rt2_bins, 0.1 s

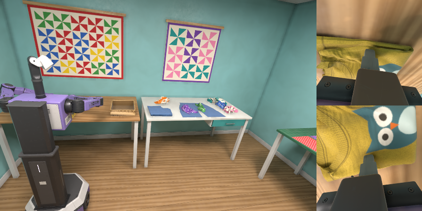R 535 -11 25, 21 21 -96, 98 -4 20, 0. L 537 111 25, 21 -20 -96, 98 6 21, 0. Base. Camera -1149 -681 881, 90 -17 -39, -15 -99 9

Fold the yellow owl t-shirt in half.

0 126 128 128 128 128 128 255 126 128 128 128 128 128 255 128 128 128
